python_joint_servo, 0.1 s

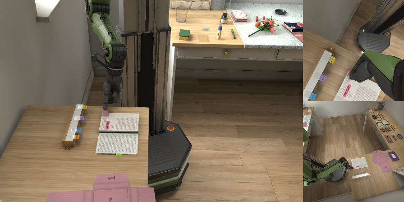R joints -20 13 102 -72 -147, 327 -310 44, 67 -42 -61, -57 23 -79, 0, tips 15 40 125, 16 54 126, 7 44 63, -10 42 56. Torso joints 891. Base. Camera 1324 -504 827, -75 29 -60, 34 94 3
arm.servo_j([-0.344, 0.228, 1.782, -1.254, -2.561])
arm.gripper.move(0.000)
arm.move_thumb(0.015, 0.040, 0.125)
arm.move_index(0.016, 0.054, 0.126)
arm.move_middle(0.007, 0.044, 0.063)
arm.move_ring(-0.010, 0.042, 0.056)
torso.move(0.891)
base.move(0.000, 0.000, 0.000)

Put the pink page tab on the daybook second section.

arm.servo_j([-0.344, 0.228, 1.781, -1.254, -2.561])
arm.move_thumb(0.015, 0.035, 0.125)
arm.move_index(0.015, 0.060, 0.126)
arm.move_middle(0.007, 0.044, 0.064)
arm.move_ring(-0.010, 0.042, 0.057)
